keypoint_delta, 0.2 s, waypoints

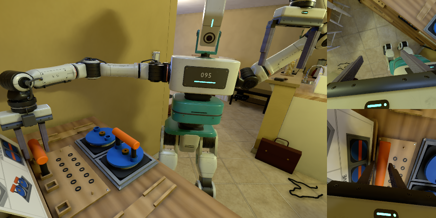R -439 383 464, 0 100 0, 67 0 74, 46. L 419 23 561, 0 100 0, -100 0 3, 128. Base. Camera 1272, 3 37 93, 100 -7 0

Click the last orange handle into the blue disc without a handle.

R500500500517500519483500482 L500500500 B500500500
